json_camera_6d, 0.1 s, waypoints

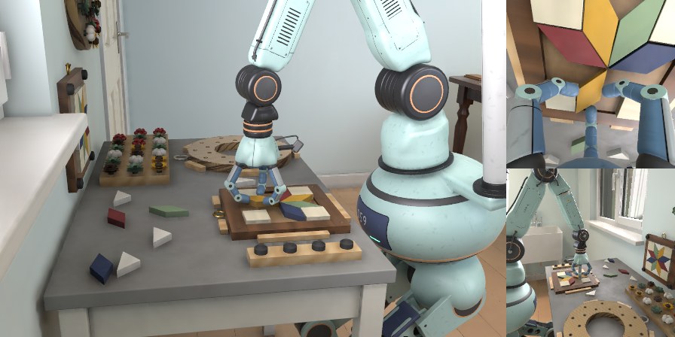R 9 69 1111, 0 93 36, -21 35 -91, 36, tips 0 -27 133, 22 14 133, -21 13 132. Base. Camera 443, 1 -95 -32
{"arm": {"position": [0.009, 0.069, 1.111], "rotation": [0.977, 0.078, -0.199, -0.214, 0.348, -0.913], "gripper": 0.036, "thumb": [0.000, -0.027, 0.133], "index": [0.022, 0.014, 0.133], "middle": [-0.021, 0.013, 0.132]}, "base": [0.000, 0.000, 0.000]}

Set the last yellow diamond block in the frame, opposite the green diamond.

{"arm": {"position": [0.009, 0.069, 1.111], "rotation": [0.977, 0.077, -0.199, -0.213, 0.336, -0.917], "gripper": 0.022, "thumb": [0.000, -0.025, 0.132], "index": [0.022, 0.012, 0.132], "middle": [-0.020, 0.012, 0.132]}, "base": [0.000, 0.000, 0.000]}
